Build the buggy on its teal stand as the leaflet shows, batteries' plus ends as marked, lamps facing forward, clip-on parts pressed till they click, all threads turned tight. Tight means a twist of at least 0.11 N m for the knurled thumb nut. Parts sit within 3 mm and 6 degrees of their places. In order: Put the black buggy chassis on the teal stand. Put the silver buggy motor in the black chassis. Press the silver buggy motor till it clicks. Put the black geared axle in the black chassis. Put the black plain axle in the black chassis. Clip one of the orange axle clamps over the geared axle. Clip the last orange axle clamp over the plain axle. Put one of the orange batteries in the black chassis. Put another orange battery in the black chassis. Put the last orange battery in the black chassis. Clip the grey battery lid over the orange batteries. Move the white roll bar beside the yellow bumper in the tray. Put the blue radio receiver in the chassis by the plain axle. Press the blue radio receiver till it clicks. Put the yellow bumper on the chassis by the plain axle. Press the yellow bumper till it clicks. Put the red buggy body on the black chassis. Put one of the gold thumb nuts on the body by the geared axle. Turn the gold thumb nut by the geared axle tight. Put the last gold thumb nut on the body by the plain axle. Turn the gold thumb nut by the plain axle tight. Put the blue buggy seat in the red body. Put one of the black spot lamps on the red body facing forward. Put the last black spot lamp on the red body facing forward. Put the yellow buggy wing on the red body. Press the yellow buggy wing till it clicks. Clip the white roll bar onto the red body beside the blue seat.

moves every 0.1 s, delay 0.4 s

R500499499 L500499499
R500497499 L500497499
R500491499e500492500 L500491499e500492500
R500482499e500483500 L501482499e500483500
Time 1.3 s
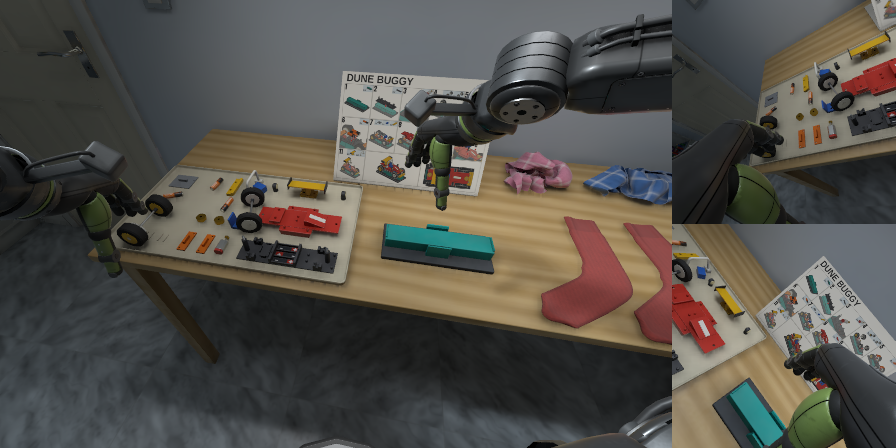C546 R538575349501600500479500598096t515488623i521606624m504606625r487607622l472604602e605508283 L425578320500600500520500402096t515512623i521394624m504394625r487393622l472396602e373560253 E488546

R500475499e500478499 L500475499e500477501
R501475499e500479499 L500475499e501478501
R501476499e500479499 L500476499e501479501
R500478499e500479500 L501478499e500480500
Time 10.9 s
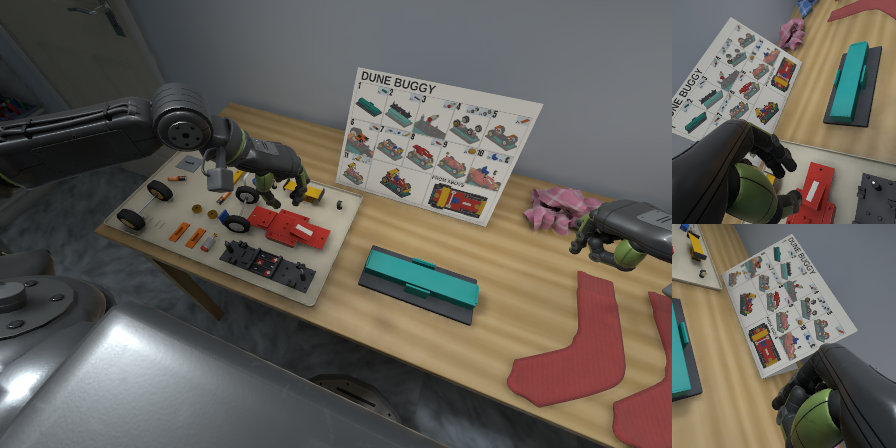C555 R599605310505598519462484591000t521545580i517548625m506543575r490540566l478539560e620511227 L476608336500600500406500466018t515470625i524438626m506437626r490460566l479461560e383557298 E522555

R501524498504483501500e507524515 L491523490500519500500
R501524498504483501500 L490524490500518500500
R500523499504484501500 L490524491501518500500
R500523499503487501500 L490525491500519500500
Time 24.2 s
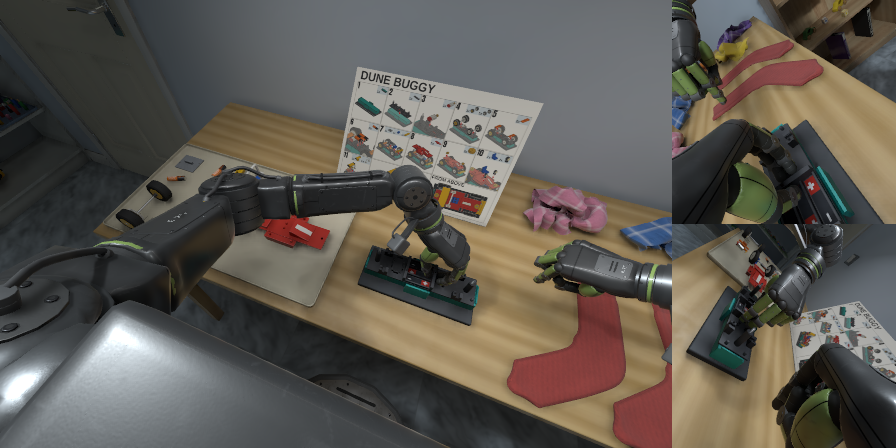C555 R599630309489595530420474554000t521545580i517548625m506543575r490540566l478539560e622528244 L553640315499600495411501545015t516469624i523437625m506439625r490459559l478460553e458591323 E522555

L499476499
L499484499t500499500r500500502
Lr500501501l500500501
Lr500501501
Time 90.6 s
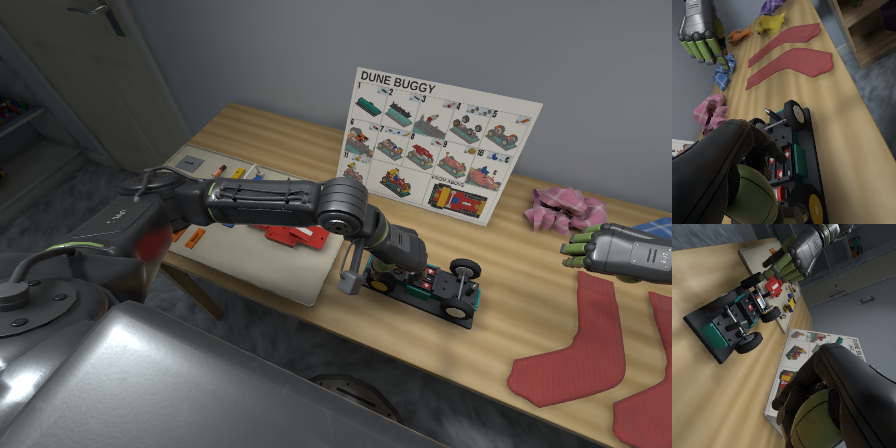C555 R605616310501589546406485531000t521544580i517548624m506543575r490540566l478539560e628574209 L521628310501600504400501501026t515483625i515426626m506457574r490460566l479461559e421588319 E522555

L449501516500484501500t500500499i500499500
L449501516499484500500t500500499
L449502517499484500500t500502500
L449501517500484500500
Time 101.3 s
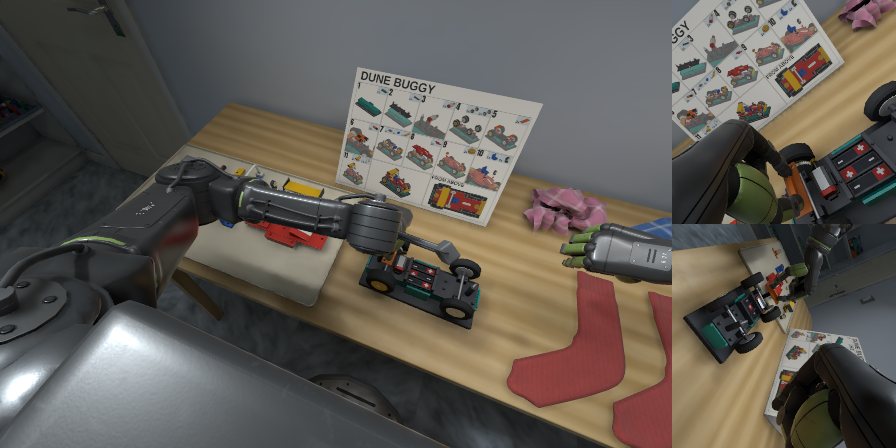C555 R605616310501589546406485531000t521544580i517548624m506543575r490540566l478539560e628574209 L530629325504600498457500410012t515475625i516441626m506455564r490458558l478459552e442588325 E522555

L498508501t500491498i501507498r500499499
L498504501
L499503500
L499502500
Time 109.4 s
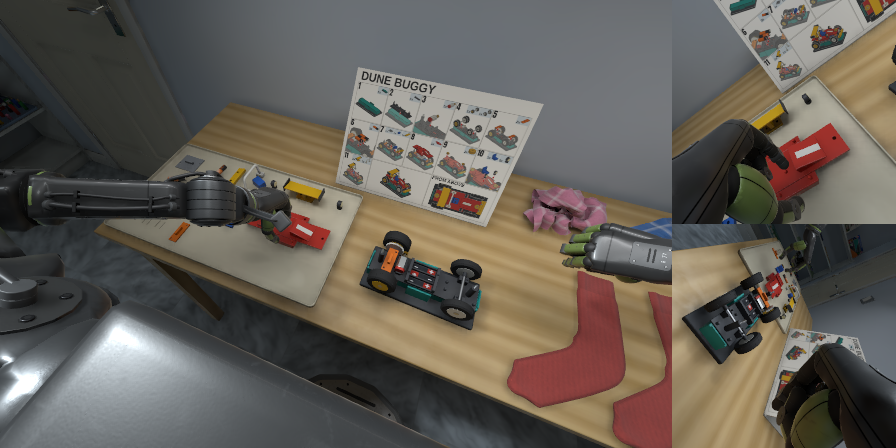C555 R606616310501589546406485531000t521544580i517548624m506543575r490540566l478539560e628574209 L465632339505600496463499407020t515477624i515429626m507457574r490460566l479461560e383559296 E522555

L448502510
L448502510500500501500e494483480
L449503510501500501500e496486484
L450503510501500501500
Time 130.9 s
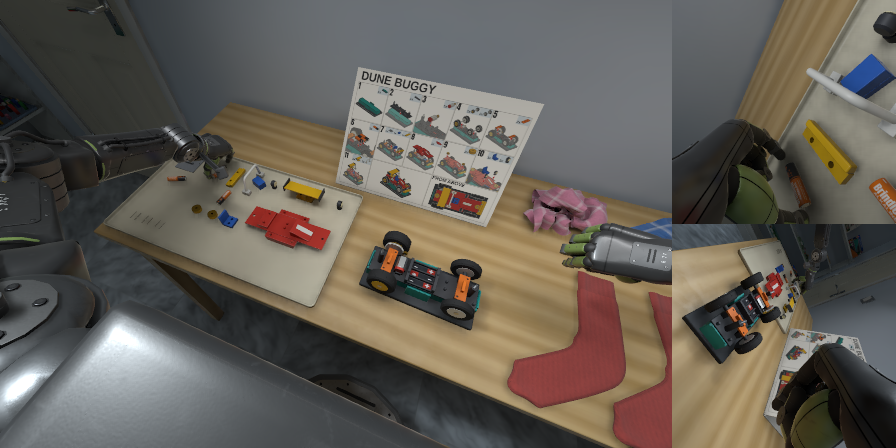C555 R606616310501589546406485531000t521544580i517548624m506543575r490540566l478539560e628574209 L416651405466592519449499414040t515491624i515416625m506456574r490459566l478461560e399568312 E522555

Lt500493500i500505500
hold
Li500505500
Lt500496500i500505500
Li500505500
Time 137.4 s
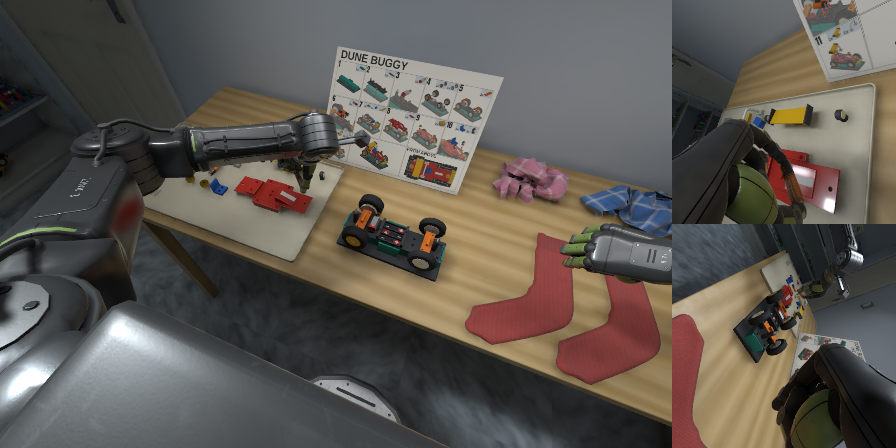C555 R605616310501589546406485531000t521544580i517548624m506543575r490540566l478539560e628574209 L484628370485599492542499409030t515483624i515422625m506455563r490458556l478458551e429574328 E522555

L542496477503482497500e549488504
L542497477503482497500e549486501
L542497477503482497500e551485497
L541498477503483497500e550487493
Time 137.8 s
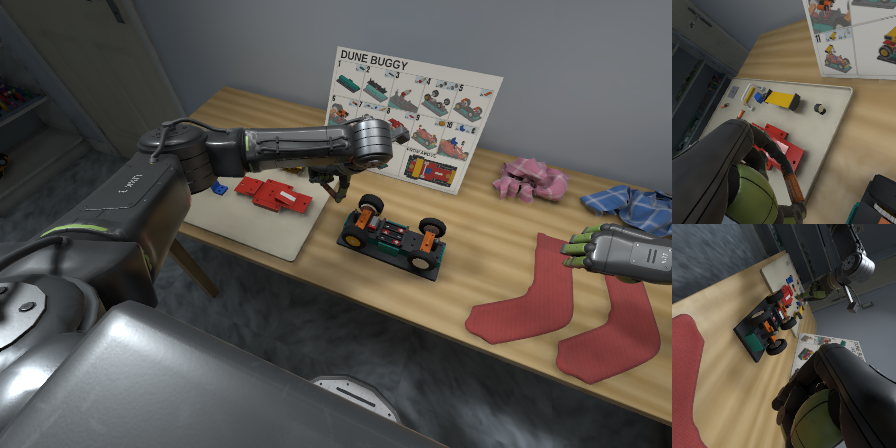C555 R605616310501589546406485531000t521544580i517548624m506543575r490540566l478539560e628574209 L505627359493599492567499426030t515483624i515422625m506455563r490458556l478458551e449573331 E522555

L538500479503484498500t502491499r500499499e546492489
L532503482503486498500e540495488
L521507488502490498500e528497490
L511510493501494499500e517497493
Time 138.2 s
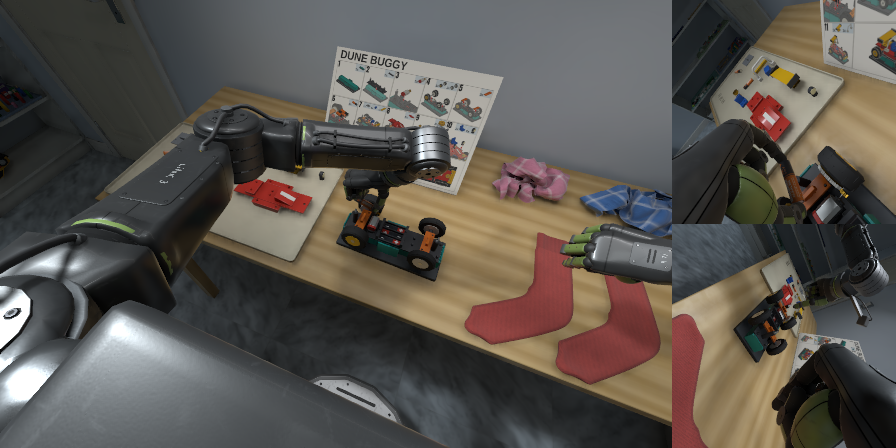C555 R605616310501589546406485531000t521544580i517548624m506543575r490540566l478539560e627574209 L521626350498600496582500443030t515483624i515422625m506455563r490458556l478458551e470568330 E522555

L503507497
hold
hold
hold
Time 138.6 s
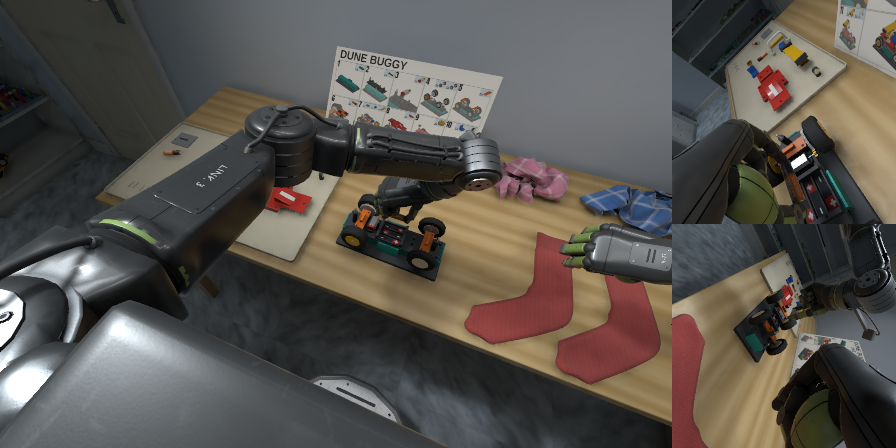C555 R605616310501589546406485531000t521544580i517548624m506543575r490540566l478539560e627574209 L533629344500600499591500460030t516483624i515422625m506455563r490457556l478458551e482566327 E522555

hold
Lt500491499
L498499500
L497499500
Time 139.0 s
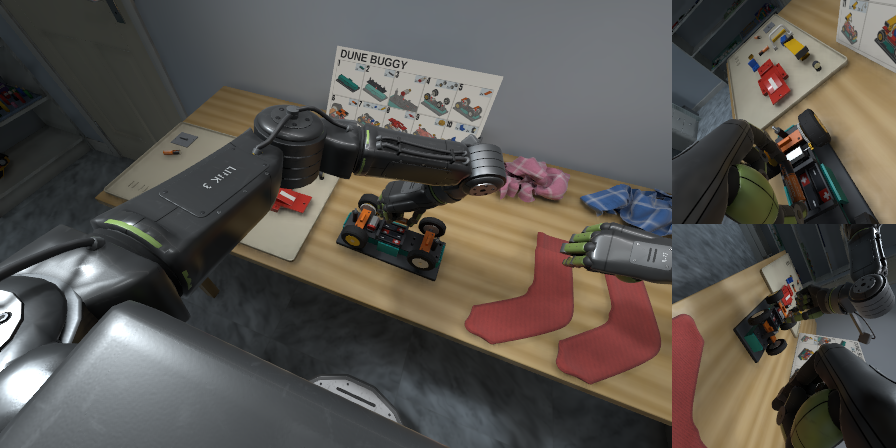C555 R605616310501589546406485531000t521544580i517548624m506543575r490540566l478539560e627574209 L534629344500600499592499460030t516483624i515422625m506455563r490457556l478458551e483565326 E522555

hold
hold
L498499499
hold
L498499498500501499500
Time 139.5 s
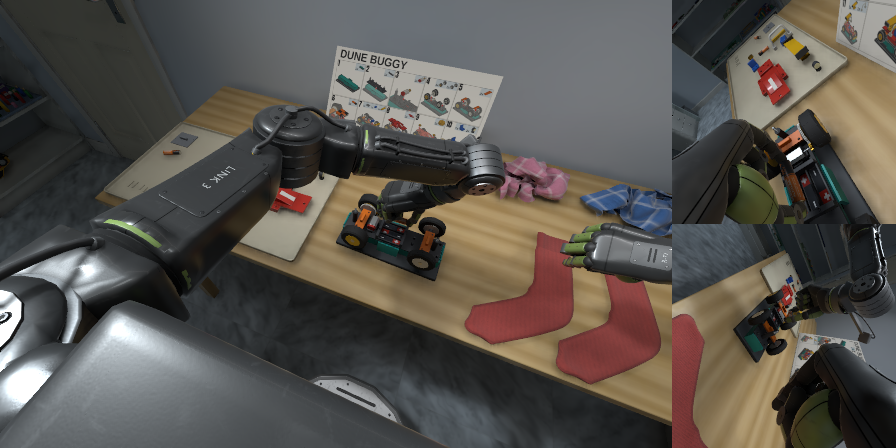C555 R605616310501589546406485531000t521544580i517548624m506543575r490540566l478539560e627574209 L534629344500600499591499460030t516483624i515422625m506455563r490457556l478458551e483565326 E522555

L497498495500503499500e498495502
L496501494500503500500e500495501
L497506497500502500500e503496500
L499511499
L499512500t499491499
L499511499
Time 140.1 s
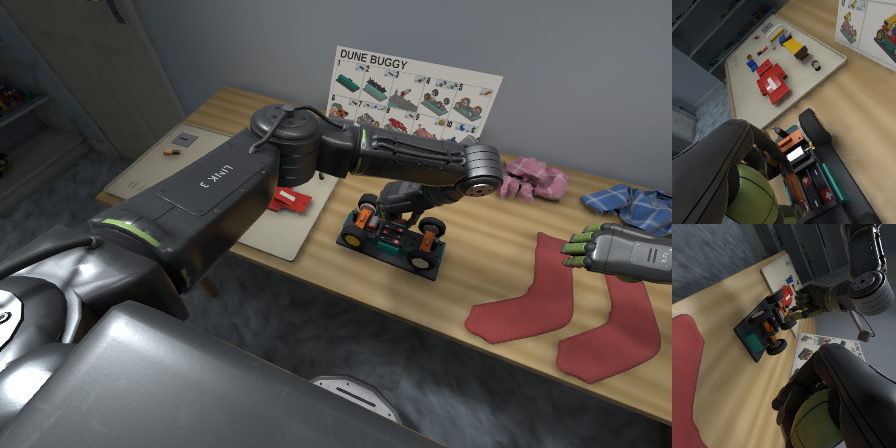C555 R605616310501589546406485531000t521544580i517548624m506543575r490540566l478539560e627573209 L533629343501600499590499457030t516483624i515422625m506455563r490457556l478458551e482564327 E522555

L499510499
L499507499
hold
L498499500
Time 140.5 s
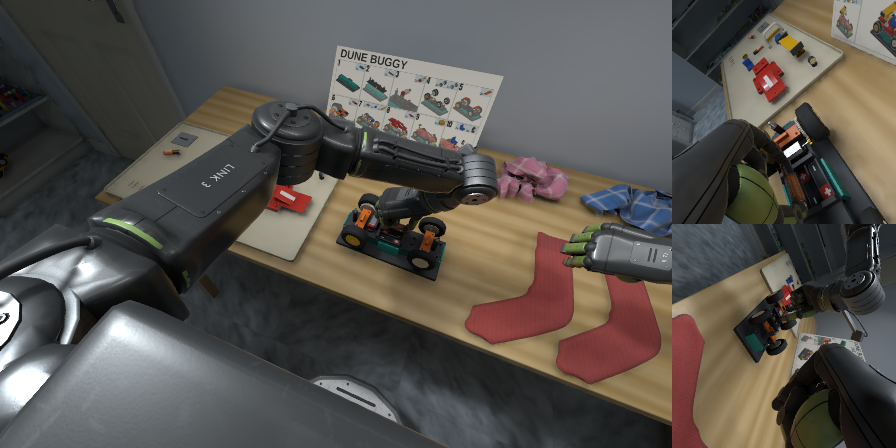C555 R605616310501589546406485531000t521544580i517548624m506543575r490540566l478539560e627574209 L533634342501600499590499456029t515483624i515422625m506455563r490457556l478458551e482566327 E522555

hold
hold
hold
L500500499503495502500
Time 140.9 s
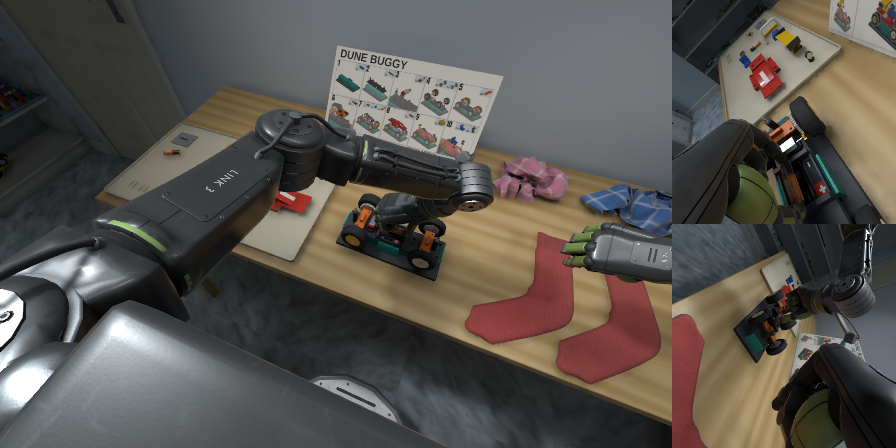C555 R605616310501589546406485531000t521544580i517548624m506543575r490540566l478539560e627574209 L533637342501600499590499456029t514483624i515422625m506455563r490457556l478458551e483567326 E522555

L500501498505491503500
L500503498504493502500e509511492
L499504499
L499504499
L499504498500500500500t502491499
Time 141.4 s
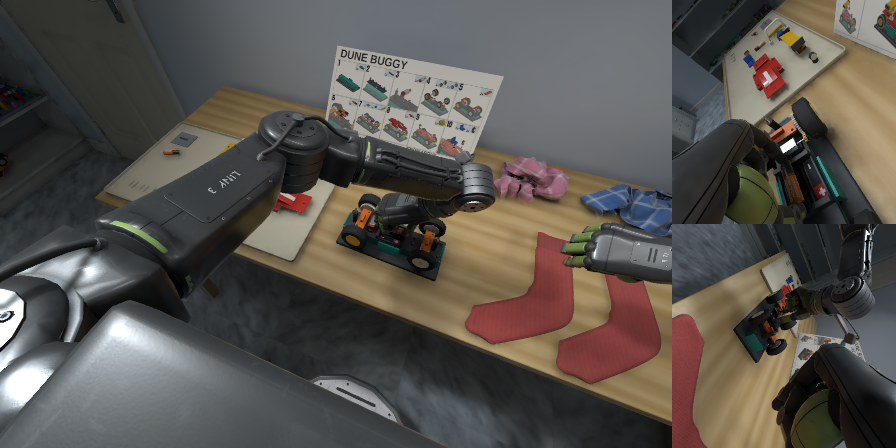C555 R605616310501589546406485531000t521544580i517548624m506543575r490540566l478539560e628573209 L533637342498600502593502462029t514483624i515422625m506455563r490457556l478458551e485568325 E522555

L500504498
Lt502494500i500507500
L499504499t501498500i500503500
Lt500502500i500499500
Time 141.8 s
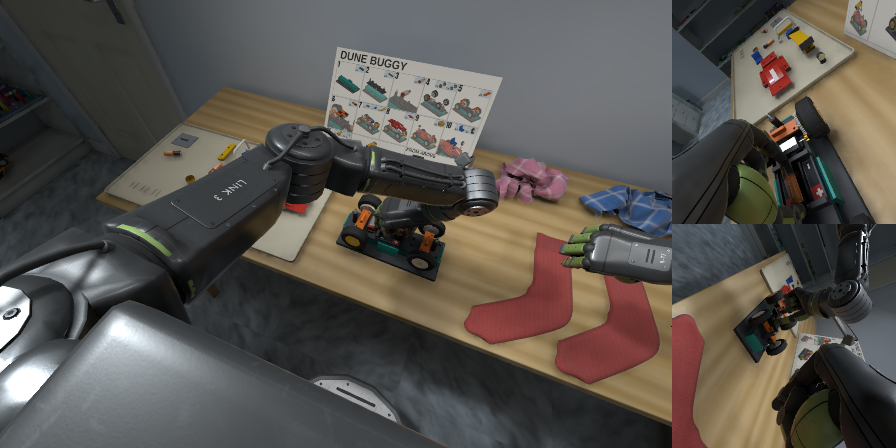C555 R605616310501589546406485531000t521544580i517548624m506543575r490540566l478539560e628574209 L533638343498600504594503465029t514483624i515422625m506455563r490457556l478458551e486571324 E522555

Lt500504500i500498500
Lt500507500i500496500
hold
hold
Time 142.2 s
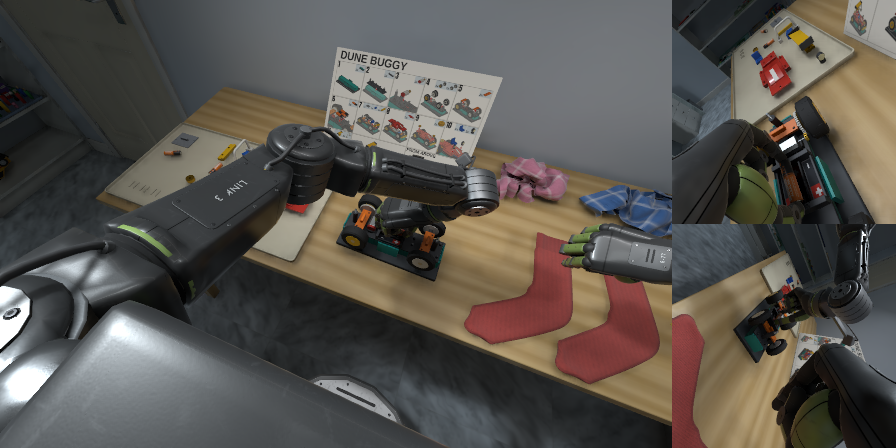C555 R605616310501589546406485531000t521544580i517548624m506543575r490540566l478539560e627574209 L534638343498600504594503465030t513482624i515420625m506455563r490457556l478458551e486571324 E522555

Lt501507501
Lt501508501
Lt501509501
Lt501510501i500497500
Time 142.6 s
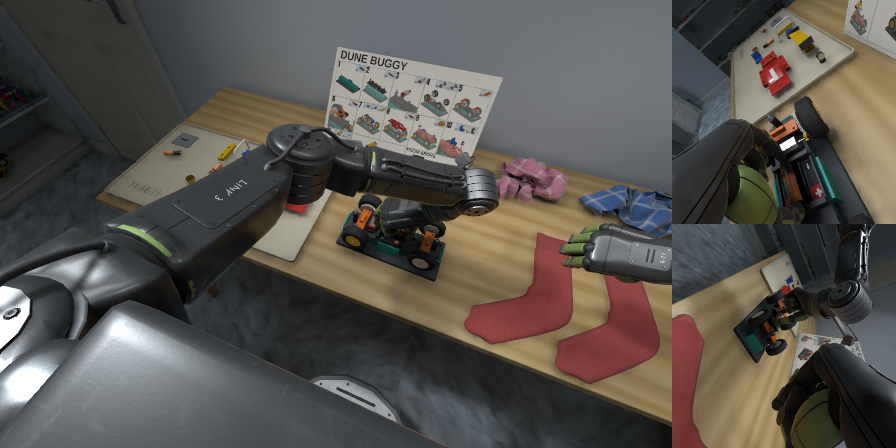C555 R605616310501589546406485531000t521544580i517548624m506543575r490540566l478539560e627574209 L534638343498600504594503465032t513484623i515418625m506455563r490457556l478458551e486571324 E522555

Lt501511501
hold
Lt501511500i500496499
Lt501511500i500495499
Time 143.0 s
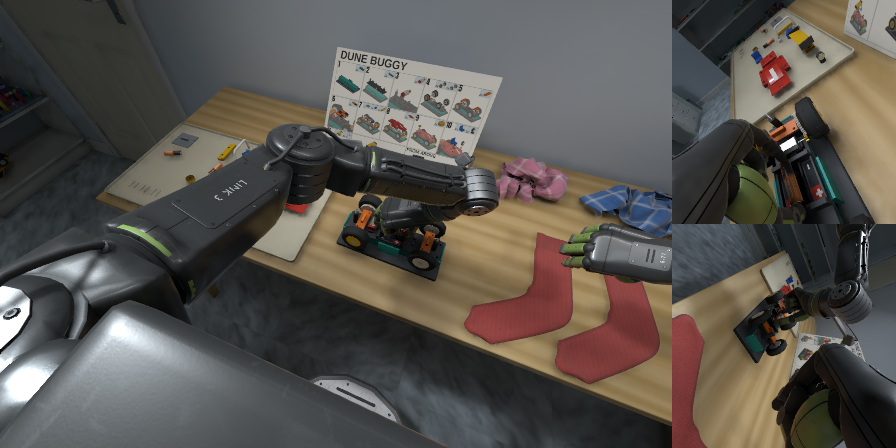C555 R605616310501589546406485531000t521544580i517548624m506543575r490540566l478539560e628574209 L534638343498600504594503465033t513485624i515419625m506455563r490457556l478458551e486571324 E522555

Lt500502500
Lt500495500
Lt499493500
Li500497501
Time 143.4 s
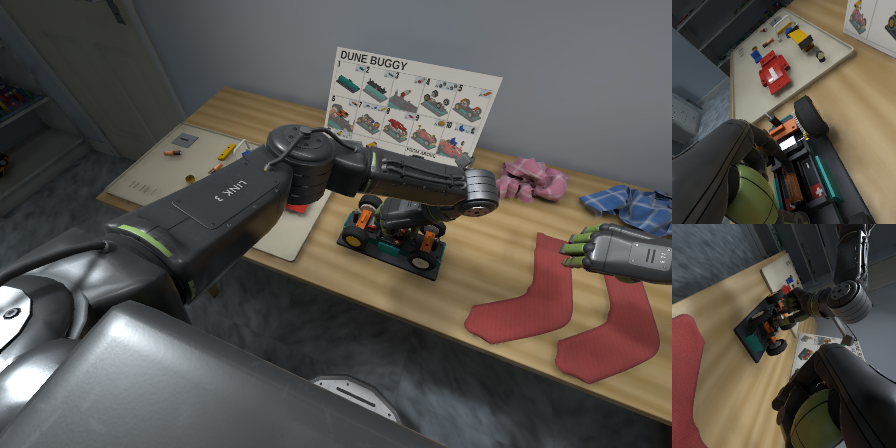C555 R605616310501589546406485531000t521544580i517548624m506543575r490540566l478539560e627574209 L534639342498600504594504465044t514495624i515417624m506455563r490457556l478458551e486571324 E522555

L498500499
L498499499
L498496499
L498491499i499498500
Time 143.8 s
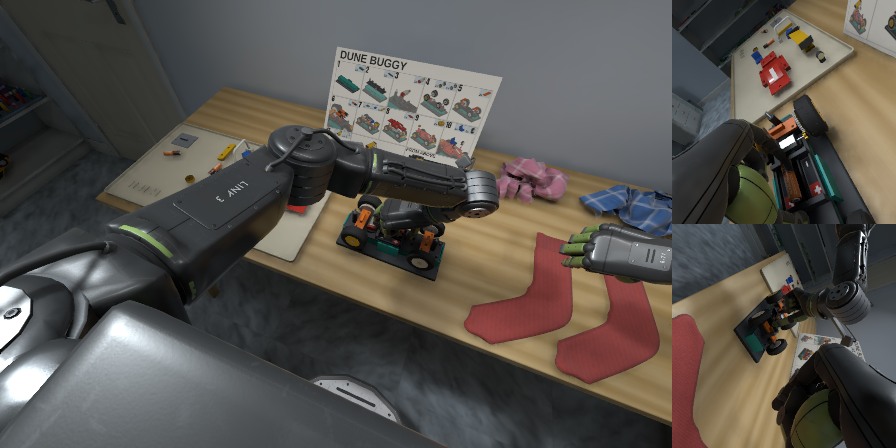C555 R605616310501589546406485531000t521544580i517548624m506543575r490540566l478539560e627574209 L534639342497600504594504465039t513490624i516416625m506455563r490457556l478458551e486571323 E522555

L498489499
L499490499500501500500t502497500i499505500m500501511r500503510l501503508
L499494500500508500500t502497500i500505500
L499497500499515500500t502496500i501506500r500502509
L498499500499518500500t501497500i501505500
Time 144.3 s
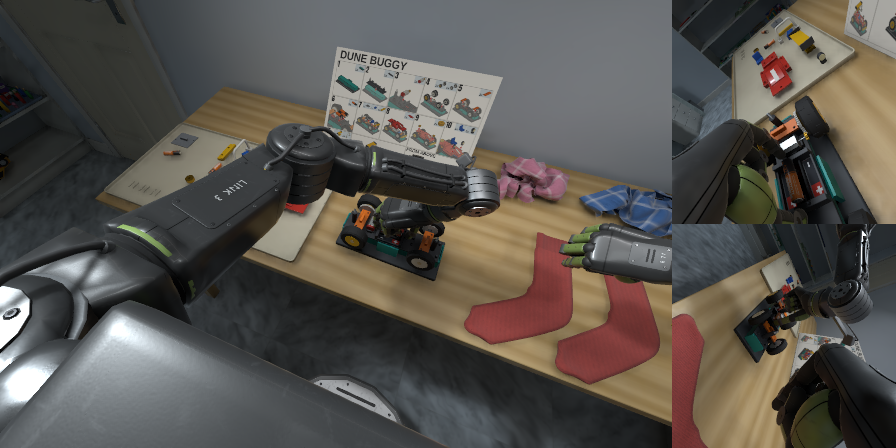C555 R605616310501589546406485531000t521544580i517548624m506543575r490540566l478539560e627574209 L533637342497600504594504465039t513489624i515414625m506455563r490457556l478458551e485570324 E522555

L498499500499518500500t500497500i500505500l500500501
L499498500499518500500t500497500i500505500
L499498500500518500500t500496500i500505500
L499499500500518500500t500496500i500505500
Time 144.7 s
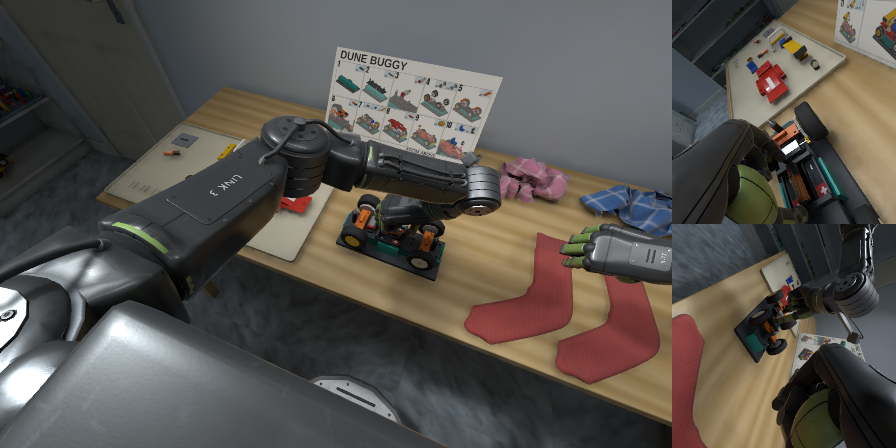C555 R605616310501589546406485531000t521544580i517548624m506543575r490540566l478539560e627574209 L533635342498600504586504449032t515485624i515420625m506456574r490460566l479461559e483568326 E522555

L498499500499518500500t500496500i500504500
L498498500499518500500t500496500i500504500e489490506
L499498500499518499500t500496500i500504500
L499499499499518500500t500496500i500504500
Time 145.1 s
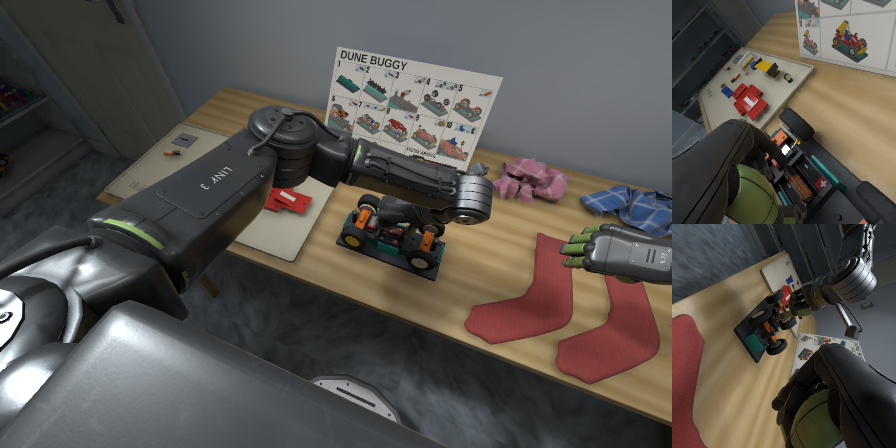C555 R605616310501589546406485531000t521544580i517548624m506543575r490540566l478539560e627574209 L533635342498600504571504430026t515482624i515426625m506456574r490460566l478461560e478566328 E522555

L499498500499519500500t500495500i500504500
L499499500499519500500t500495500i500504500
L499499500499518500500t500495500i500504500
L499498500500518500500t500495500i500504500e488491504
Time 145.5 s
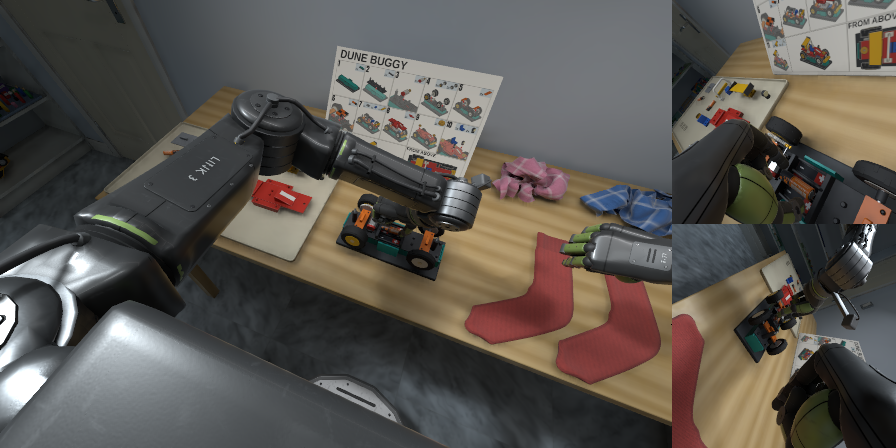C555 R605616310501589546406485531000t521544580i517548624m506543575r490540566l478539560e627574209 L533634343499600502550502413019t515478624i515430625m506456574r490460566l478461560e474562331 E522555

L499498500500518499500t500495500i500505500
L498499500499518499500t500495500i500505500
L498499500499518500500t500495500i500505500
L499498500499518500500t500495500i501505500
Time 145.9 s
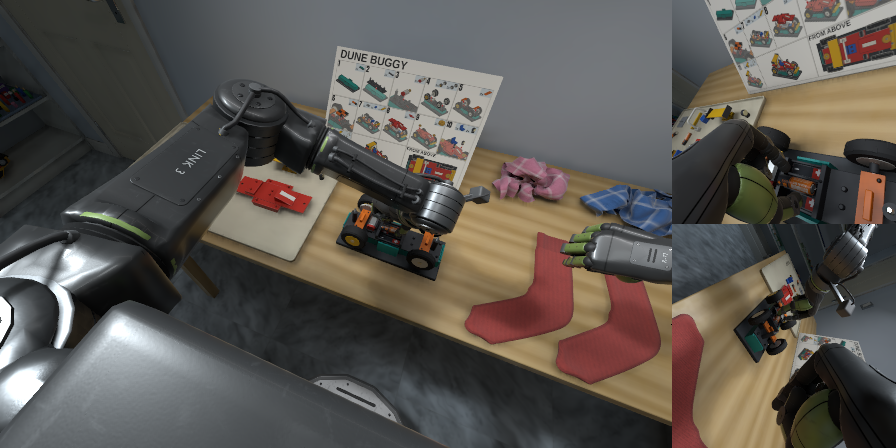C555 R605616310501589546406485531000t521544580i517548624m506543575r490540566l478539560e628574209 L533634343499600501524501403011t515472625i516435625m506456574r490460566l478461560e468559332 E522555

L499498500499518500500t500495500i501505500e488493502
L499499500500518500500t500495500i501505500
L498499500500518499500t500495500i500505500
L498499500499518499500t499495500i500505500
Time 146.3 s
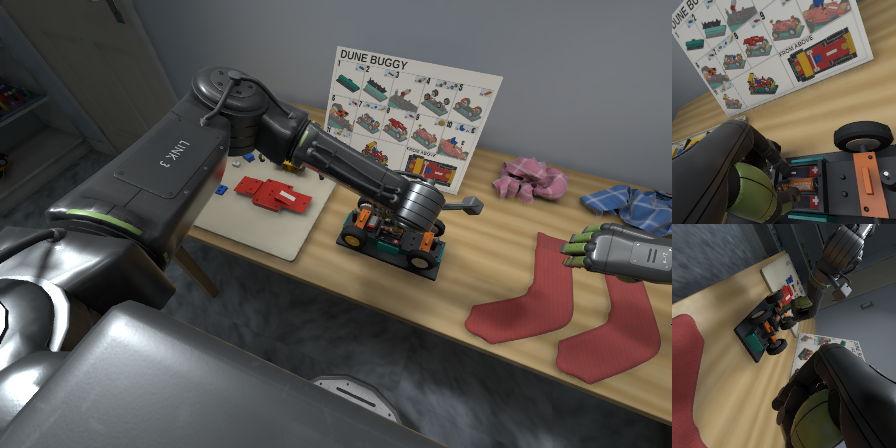C555 R605616310501589546406485531000t521544580i517548624m506543575r490540566l478539560e628574209 L533634343499600501497501400003t515466625i516440626m506456574r490460566l479461560e462556334 E522555

L499498500499517500500t500497499i500503499e489494501
L499499499499511500500t500492497i501508497m500500498r500500498l500500498
Lt501490496i502510496m500500497r500500497l501500497
Lt500495499i501505499m500500497
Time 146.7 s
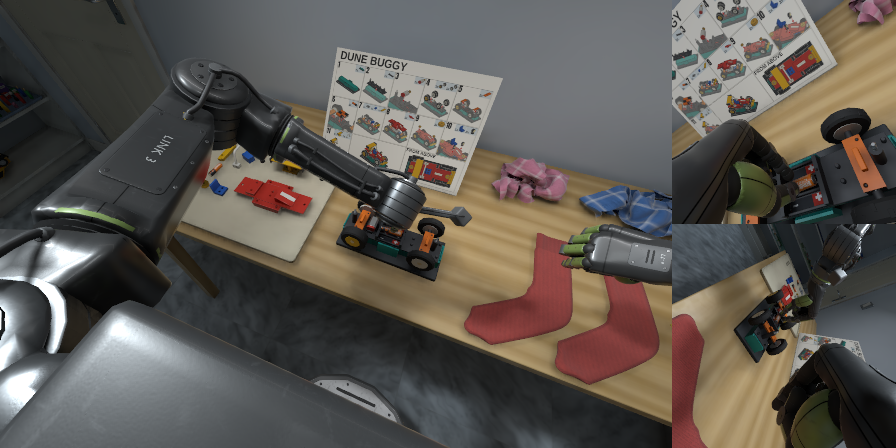C555 R605617310501589546406485531000t521544580i517548624m506543575r490540566l478539560e627574209 L533635343500600500470500405000t515460625i516446626m506456574r490460566l479461560e455555335 E522555

L499498500m500500497r500500497l501499497
L499499500m500500497r500500497
L498503502501499500500m500500497r500499498l500499498
L498507503501499499500
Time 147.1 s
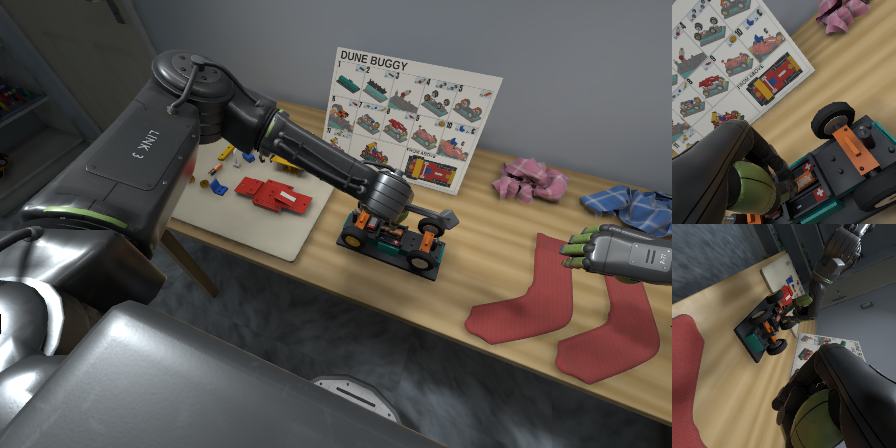C555 R605616310501589546406485531000t521544580i517548624m506543575r490540566l478539560e628574209 L533634343499600499458499409000t515458624i517448626m506456571r490460564l479461557e453553335 E522555

L498508502m500500499
L498507500m500500501l500500501
L498508500t501493498i501506498
L498510501t501492497i501507497m500500499r499499499l500500499
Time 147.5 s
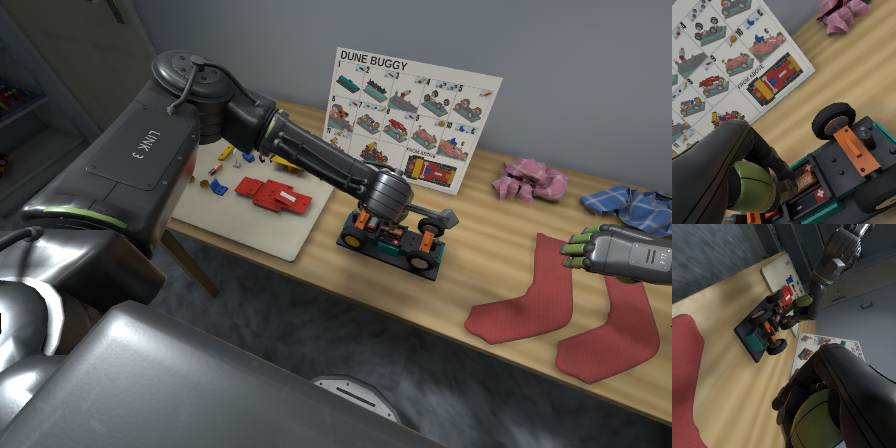C555 R605616310501589546406485531000t521544580i517548624m506543575r490540566l478539560e628574209 L533635344499600500459499409000t515459625i517448626m506456568r490459561l479460555e453554335 E522555

L498511501r499499498
L497512501i501507498m500500498
L497513501t501491497r500500498l500500499e505506499
L496515501t501490497i501508497m500500499
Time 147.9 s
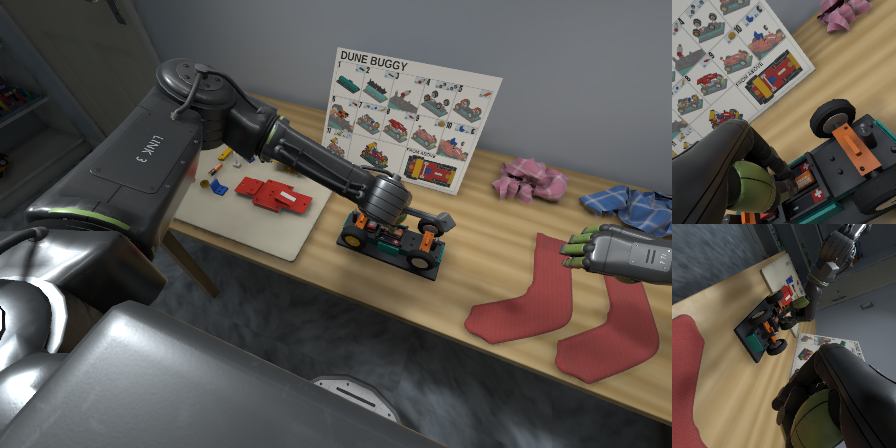C555 R605616310501589546406485531000t521544580i517548624m506543575r490540566l478539560e628574210 L534638344501600500459500409000t515459625i517448626m506456569r490459561l479460555e454556335 E522555

L496516501
hold
Lt501494499i500499500m500500502r500500502l501500502
Lm500500504r500501504l501501503
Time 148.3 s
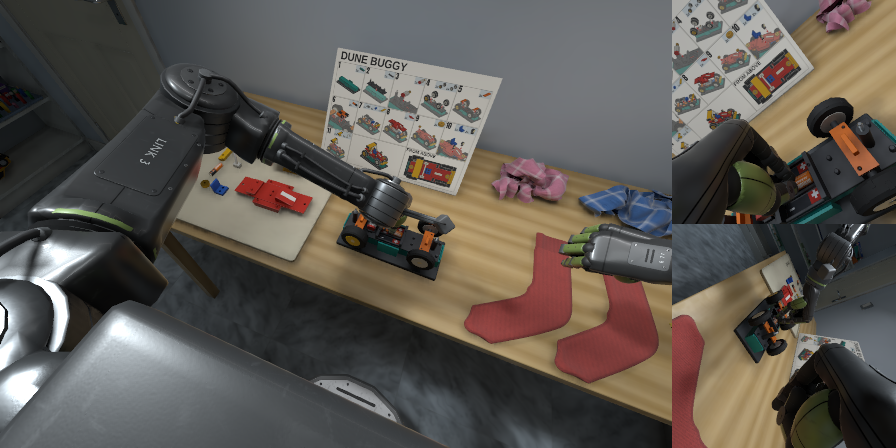C555 R606617311501589546406485531000t521544580i517548624m506543575r490540566l478539560e628574211 L534639345501600500458501409000t514460625i517450625m506456567r490458559l478459553e455557336 E522555

Lt501494499m500500505r500501505l501501504
L495513500t501495499i500498501m500500505r500501504l500501503
L494514500
L493516499m500500503r500500502l500500502
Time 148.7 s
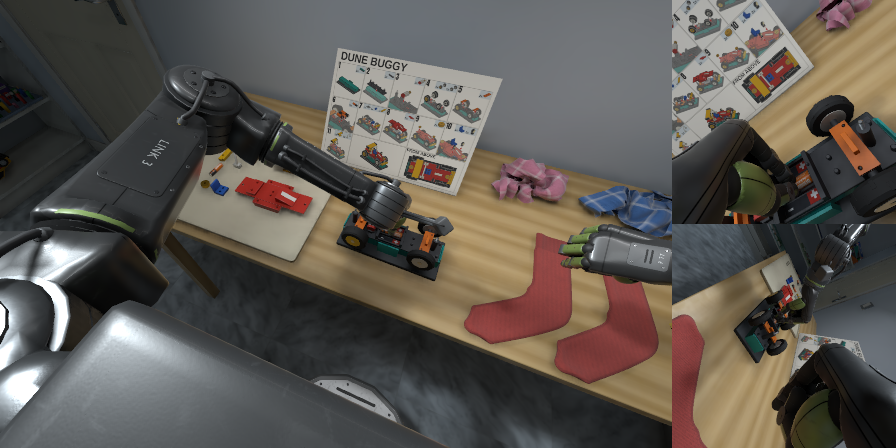C555 R605617310501589546406485531000t521544580i517548624m506543575r490540566l478539560e628574210 L534640345501600500459501409000t514462625i517452625m506456567r490459560l478460554e455558335 E522555

L492517500t501487497i501509497m500500498r500499499l501500499
L493517500m500500497r500500497l501499497
hold
L494513500m500500497r500500497
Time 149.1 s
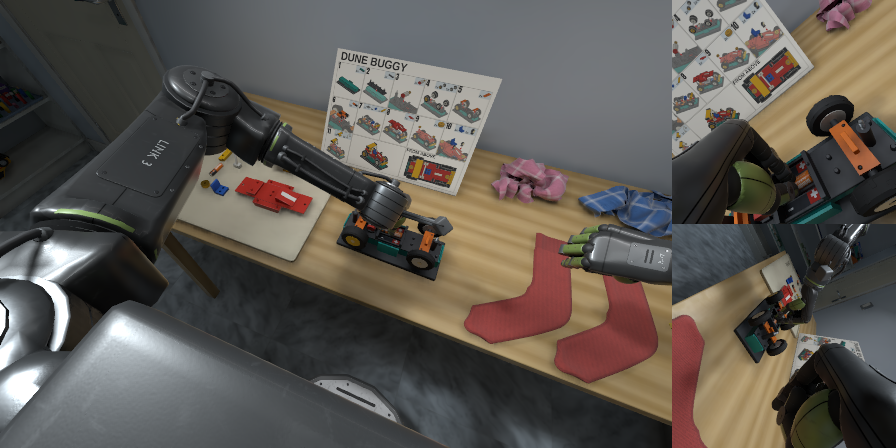C555 R605617310501589546406485531000t521544580i517548624m506543575r490540566l478539560e628574210 L534640345502600500458501409000t514461625i517449626m506456573r490460564l478461558e454558336 E522555

L495509501m500500497r500499497l500500498
L497505501t501494498i501504499r500499499l500500499
L497500501m500500501r500500501l500500501
L497496501t502488496i502510497r500500502
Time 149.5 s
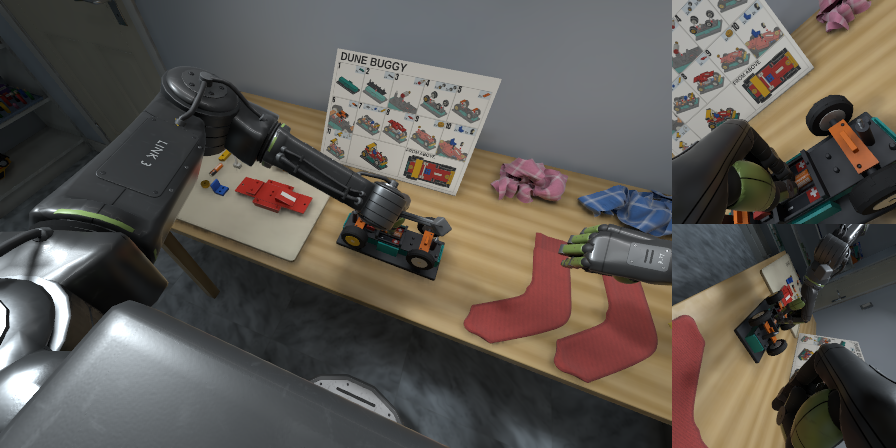C555 R605617311501589546406485531000t521544580i517548624m506543575r490540566l478539560e628574211 L534640345502600500458501409000t514460625i517449625m506456570r490460562l479460555e454558336 E522555

L498492500t501488497i501509497m500500501r499500500l500500501
L499489499t501492497i501506498e501490501
L500488498t501492497i500506498r500500499e501489501
L500488498t501494498i500504499m500500501r500500501e502494500
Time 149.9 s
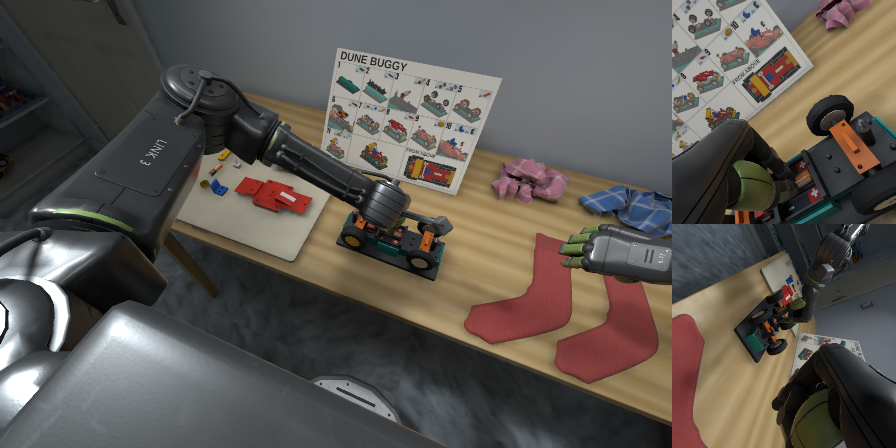C555 R605617310501589546406485531000t521544580i517548624m506543575r490540566l478539560e627574209 L533640344500600499459500409000t515460625i517449625m506456568r490459561l479460555e453557335 E522555

L500488499t501493498i500505499l501500501
L498494500t502492498i501506498r500500501
Lt502490497i502507497l501500500
Lt501493498i501506498m500500498r500499498l500500498
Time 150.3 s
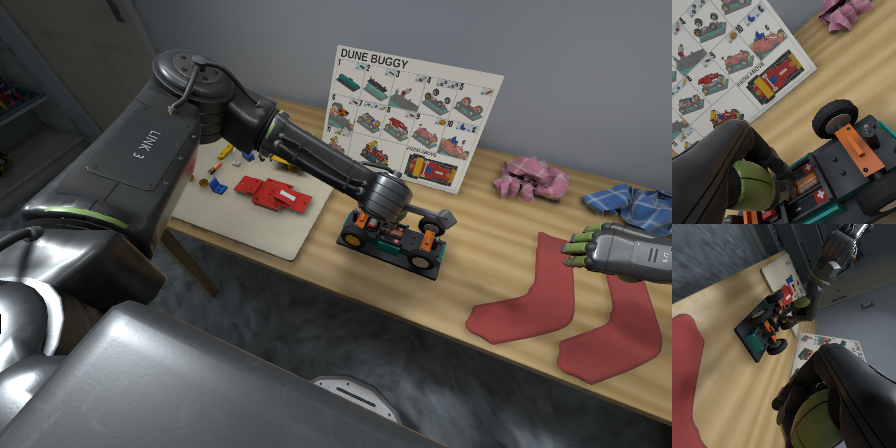C555 R605615310501589546406485531000t521544580i517548624m506543575r490540566l478539560e628573209 L533634344500600500459500409000t514459625i517449625m506456569r490459561l478460555e453552335 E522555

Li500505498r500500499l500500499
L499497499t501494498i500505499r500500499
L499485499
L499474500
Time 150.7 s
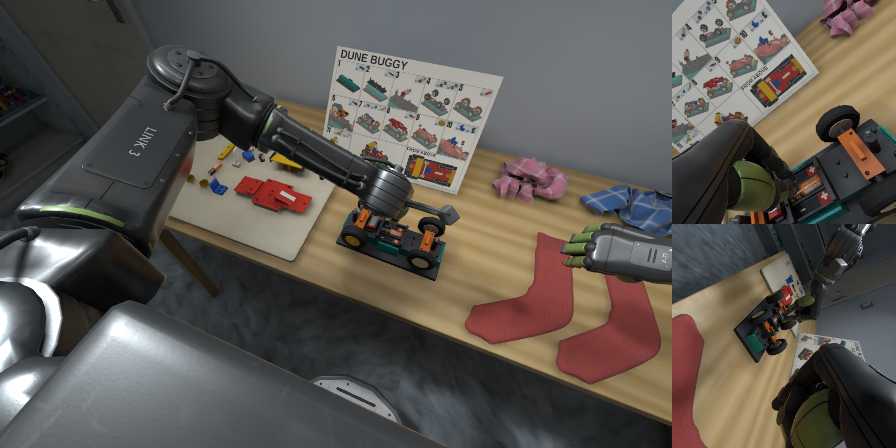C555 R605616310501589546406485531000t521544580i517548624m506543575r490540566l478539560e628574209 L533633344500600500459500409000t514459625i517448626m506456570r490459562l479460556e453552335 E522555

L499479500t501495498i501505498
L499492499
hold
L499499500t501495498i501504499
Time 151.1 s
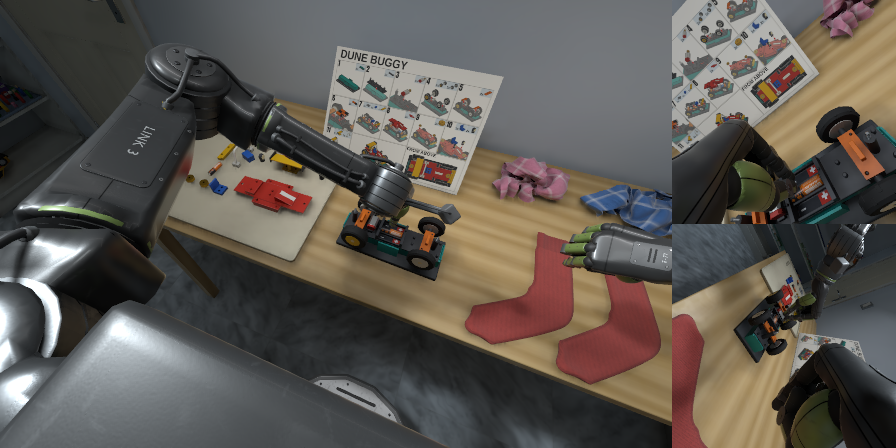C555 R605616310501589546406485531000t521544580i517548624m506543575r490540566l478539560e628574209 L533627344500600500459500409000t514458625i516448626m506456568r490459561l478460555e452549335 E522555

hold
B502505500
Lt501496498 B506515500
B511526500
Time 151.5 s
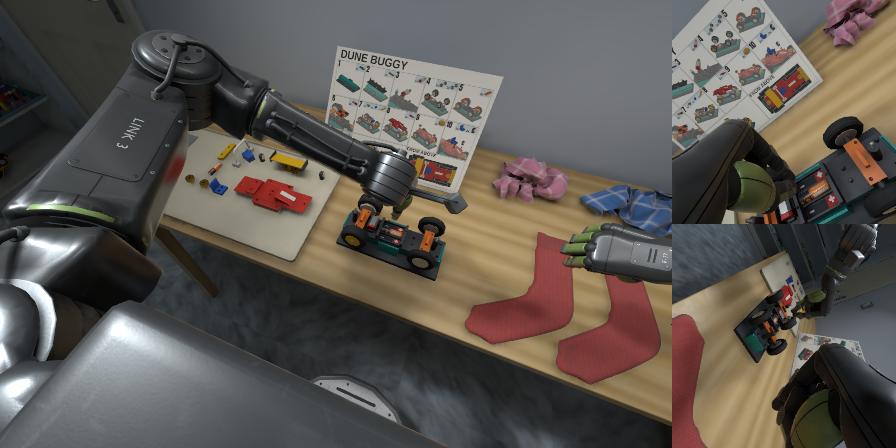C555 R605616310501589546406485531000t521544580i517548624m506543575r490540566l478539560e628574209 L533625344500600500459500409000t514458624i517447626m506456568r490459561l478460555e452548335 E522555

B515536501
B519545501
B522551501
Li501503499 B524556500
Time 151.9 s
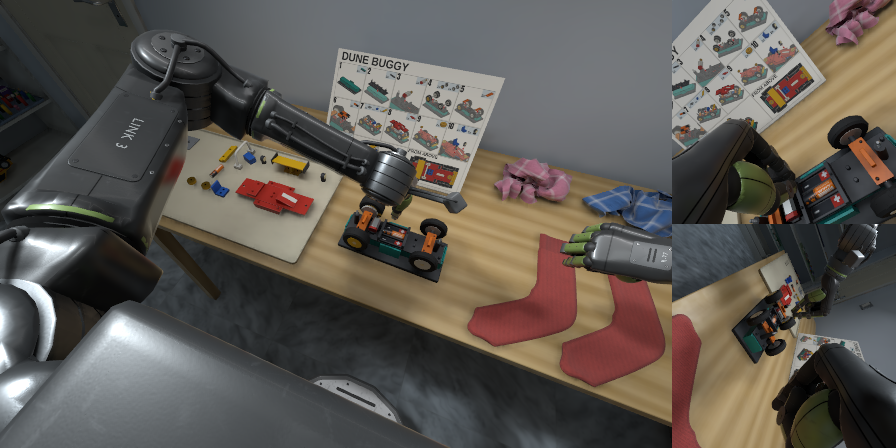C555 R604616311500589546406484531000t521544580i517548624m506543575r490540566l478539560e626574211 L532625345500600500459500409000t514459624i517448626m506456568r490459561l478460555e449548337 E522555

B526560501
B526562501
B526561501
B525559501
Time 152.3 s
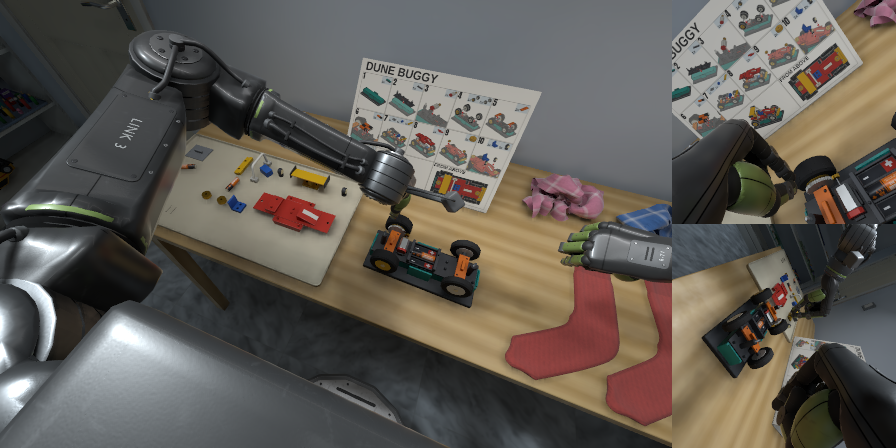C555 R605616310501589546406485531000t521544580i517548624m506543575r490540566l478539560e627574209 L533625345500600500459500409000t514459624i517448626m506456568r490459561l478460555e451548335 E522555

B524555501
Lt501496499 B521549500
B517541500
B513532501
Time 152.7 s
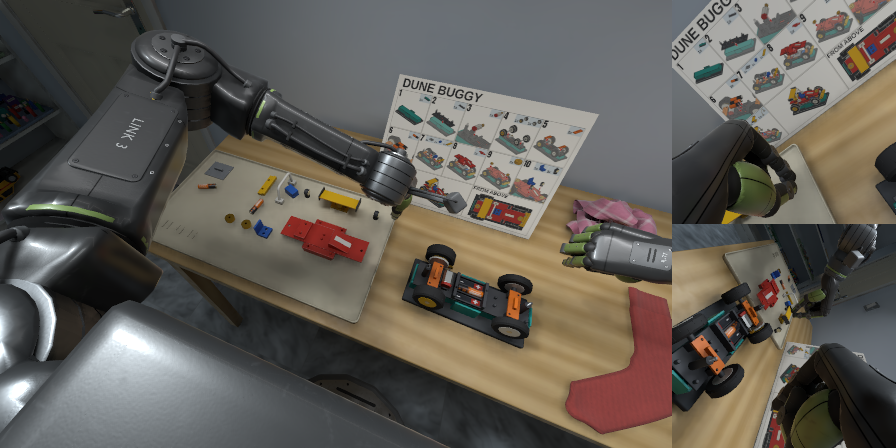C555 R605616310501589546406485531000t521544580i517548624m506543575r490540566l478539560e628574208 L533625344500600500459500409000t514459624i518448626m506456568r490459561l478460555e452548335 E522555

B510523501
B506512500
hold
hold
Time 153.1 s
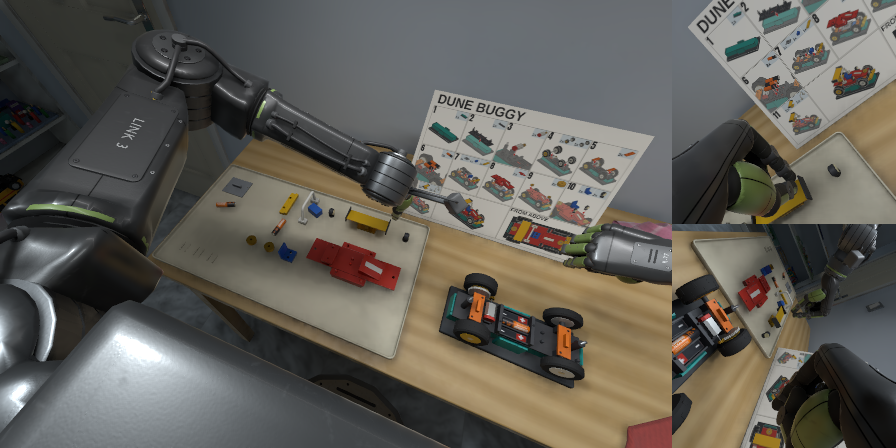C555 R606616309501589546406485531000t521544580i517548624m506543575r490540566l478539560e629573207 L534625343501600499459500409000t514459624i518448626m506456568r490459561l478460555e453548334 E522555

hold
hold
hold
hold
